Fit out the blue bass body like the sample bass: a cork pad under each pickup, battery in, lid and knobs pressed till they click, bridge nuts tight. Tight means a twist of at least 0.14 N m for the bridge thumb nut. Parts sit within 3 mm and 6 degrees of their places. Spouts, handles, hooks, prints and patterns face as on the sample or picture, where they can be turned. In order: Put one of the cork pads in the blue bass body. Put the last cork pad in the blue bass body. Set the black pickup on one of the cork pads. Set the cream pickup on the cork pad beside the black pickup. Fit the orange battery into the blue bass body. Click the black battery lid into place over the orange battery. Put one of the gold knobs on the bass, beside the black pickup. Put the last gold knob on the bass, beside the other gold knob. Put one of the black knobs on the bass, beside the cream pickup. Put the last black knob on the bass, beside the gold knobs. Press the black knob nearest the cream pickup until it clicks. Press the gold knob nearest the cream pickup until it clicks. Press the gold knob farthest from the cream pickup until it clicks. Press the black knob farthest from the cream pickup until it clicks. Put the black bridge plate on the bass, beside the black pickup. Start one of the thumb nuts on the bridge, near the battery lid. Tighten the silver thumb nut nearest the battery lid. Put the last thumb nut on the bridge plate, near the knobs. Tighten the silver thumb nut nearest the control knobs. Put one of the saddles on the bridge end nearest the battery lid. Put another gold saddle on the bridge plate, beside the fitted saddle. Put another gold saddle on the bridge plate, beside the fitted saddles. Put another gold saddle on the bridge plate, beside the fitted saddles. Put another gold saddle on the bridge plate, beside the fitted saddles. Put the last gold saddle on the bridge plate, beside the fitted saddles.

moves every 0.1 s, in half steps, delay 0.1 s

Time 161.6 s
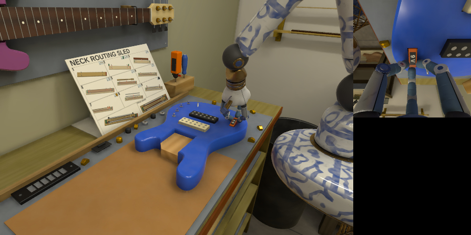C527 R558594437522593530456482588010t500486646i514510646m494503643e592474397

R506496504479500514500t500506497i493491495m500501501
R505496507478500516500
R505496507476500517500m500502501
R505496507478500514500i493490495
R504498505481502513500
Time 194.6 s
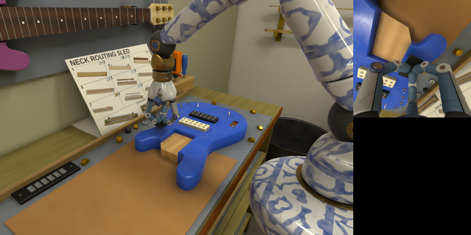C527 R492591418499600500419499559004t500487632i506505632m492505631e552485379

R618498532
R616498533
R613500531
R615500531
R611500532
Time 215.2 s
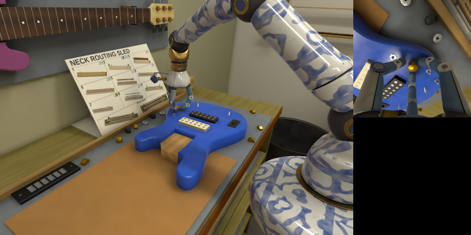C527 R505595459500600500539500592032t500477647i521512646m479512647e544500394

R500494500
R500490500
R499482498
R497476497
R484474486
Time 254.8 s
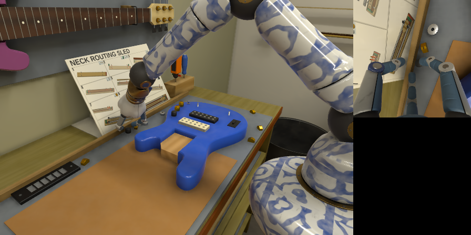C527 R459600436469583546546556431036t500474646i523513646m477513647e538498384

R499504504
hold
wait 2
R501500502
R500504500
R500508500
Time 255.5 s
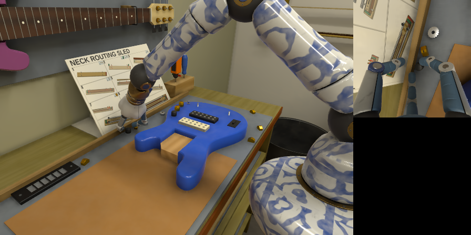C527 R459602438469583546546556431036t500474646i523513646m477513647e537499384

R500498500
R501496502
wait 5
R500498500
hold
hold
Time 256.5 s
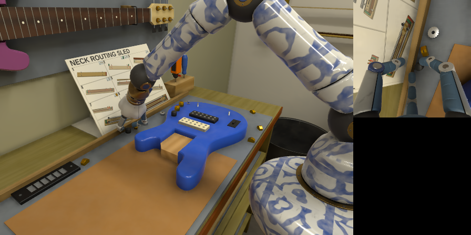C527 R459601438469583546546556431036t500474646i523513646m477513647e537499384

hold
R500500500
R500504500
R500506500
R500506500
R500508500
R500510500
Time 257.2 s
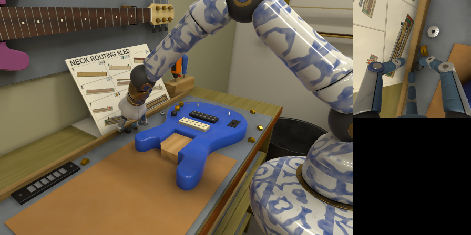C527 R459602438469583546546556431035t500474646i523513646m478511646e537499384

R501500502m499503501
Rm498505502
hold
Rm498504501
Rm498505501
hold
Rt500503500i497498500m502501501
Rt500509500i493496500m507497501
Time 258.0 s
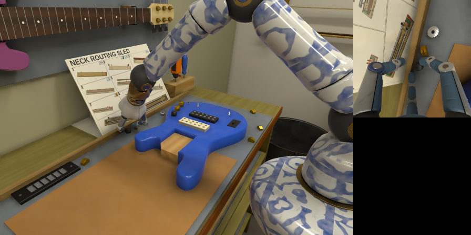C527 R459602438469583546546556431035t500474646i523513646m478512646e537499384

Rt500501500i498499500m502500500
Rt500505498i494496497m507497497
Rt500508497i489494495m511494495
Rt500510497i488493495m511493495
R500498500i492495497m508495497
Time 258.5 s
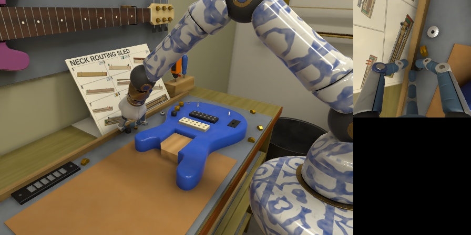C527 R459602438469583546546556431015t500484644i513507644m487508644e537499384

Rt500496503i505503504m495503504
Rt500494503i507504504m493504504
Rt500499501i502501502m498501502
Rt500501501i501500502m499500502
Rt500502499i498499499m502499499
Rt500505498i495497497m506497497
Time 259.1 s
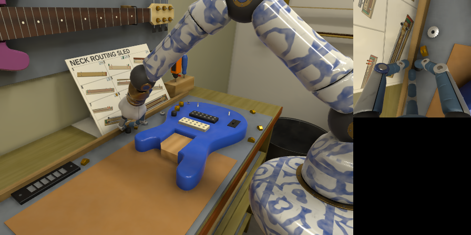C527 R459602438469583546546556431014t500485646i513507646m487507646e537499384

Rt500501500i499500500m501500500
Rt500503499i496498499m504498499
R503500497t500504498i494497497m506497497
R507500491t500498502i503502502m497501502
R509498488t500496502
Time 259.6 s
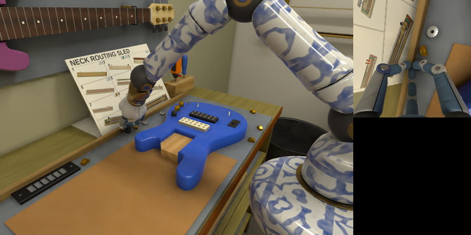C527 R460602438469583546546556431005t500488645i509505644m491505644e537499384

R509500488
R507500491
R505500492
hold
hold
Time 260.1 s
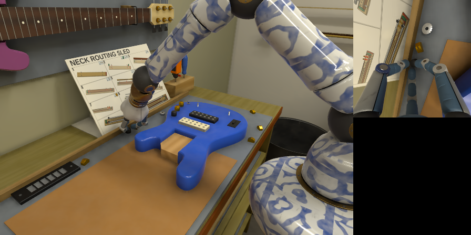C527 R462602435469583546546556431014t500485647i513508647m487507647e537497382

R500500500m499501500
Rt500494500i505503500m495504500
Rt500489500i509505500m490506500
Ri509505500
Rm494503500
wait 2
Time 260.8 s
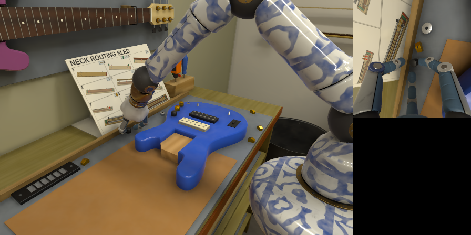C527 R462602435469583546546556431035t500474647i522512647m478513647e537497382

R500498500
hold
R500494500
R500490500
R500490500
R500494500496504499500
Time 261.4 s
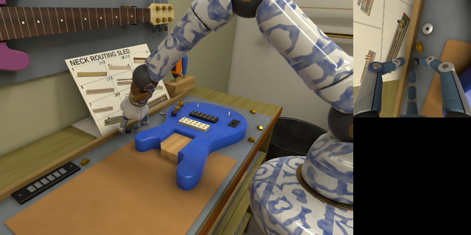C527 R461601435469583546546556431036t500474647i523513647m477513647e538497382

R499496503486512497500
R499494504475520496500
R499492504466528493500
R497492503458536490500
R497494503455542487500
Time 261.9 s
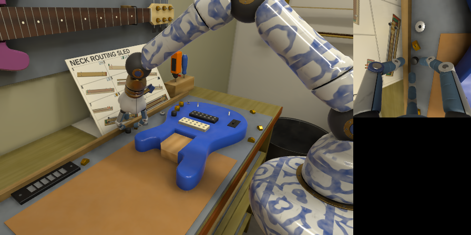C527 R462599435478591536537542417036t500474647i523513647m477513647e541500390

R500496500453544483500
R501496497462538482500
R501498497471530485500
R501500497484520491500
R502502499492508496500
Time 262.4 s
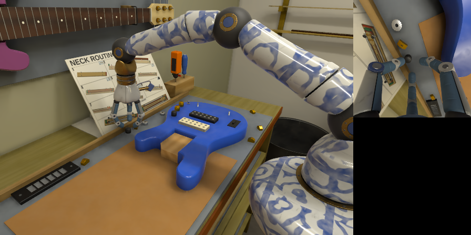C527 R462598433499600502504502400036t500474647i523513647m477513647e535516400

R502504499497502499500
R500510500
R500512500
R500510500
hold
